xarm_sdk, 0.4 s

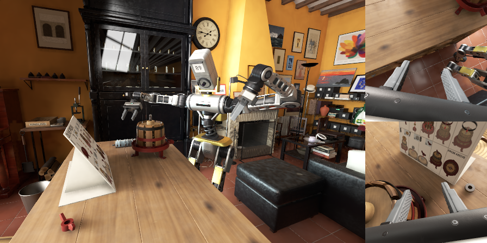R 495 -317 229, 68 35 -64, 46 -89 0, 58. L 403 332 305, 20 -43 -88, -91 -42 0, 62. Base. Camera 1115 608 425, -77 -60 -20, -62 79 2
right.set_servo_cartesian([495.3, -317.4, 229.1, -179.7, -50.1, 27.2])
right.set_gripper_position(448)
left.set_servo_cartesian([402.7, 332.4, 305.3, 179.9, -28.1, -65.2])
left.set_gripper_position(482)
base.move(0.0, 0.0, 0.0)

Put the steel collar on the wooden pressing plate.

right.set_servo_cartesian([554.8, -383.1, 145.8, -179.6, -45.8, 12.1])
left.set_servo_cartesian([402.8, 332.5, 305.2, 179.8, -28.0, -65.2])
base.move(-0.1, 0.0, 0.0)
